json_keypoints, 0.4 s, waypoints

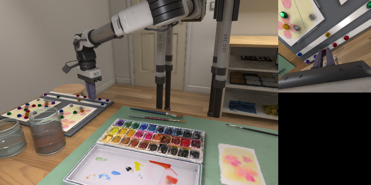R 491 -378 26, -1 1 -100, -48 -88 0, 12. Base. Camera 1180 48 350, -88 -28 -37, -29 96 -3
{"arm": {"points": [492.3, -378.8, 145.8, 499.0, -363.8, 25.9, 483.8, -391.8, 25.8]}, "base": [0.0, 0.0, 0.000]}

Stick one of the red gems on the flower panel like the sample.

{"arm": {"points": [507.4, -379.9, 163.6, 511.2, -370.8, 43.6, 500.5, -387.7, 43.7]}, "base": [0.5, 0.9, 0.000]}
